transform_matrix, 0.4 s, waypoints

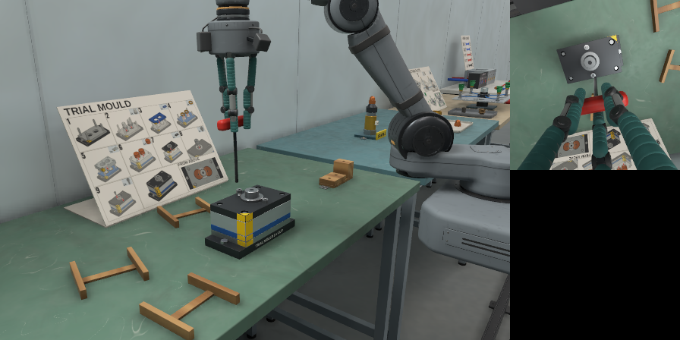R 503 289 247, -2 0 -100, -50 87 1, 29. Base. Camera -65 922 411, 60 -74 -30, -77 -63 -1
matrix: -0.868 -0.496 -0.020 0.503 -0.496 0.868 0.002 0.289 0.016 0.011 -1.000 0.247; gripper: 0.029
base: 0.000 0.000 0.000

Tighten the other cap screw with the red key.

matrix: -0.222 -0.975 -0.022 0.503 -0.975 0.222 -0.006 0.287 0.011 0.020 -1.000 0.247; gripper: 0.020
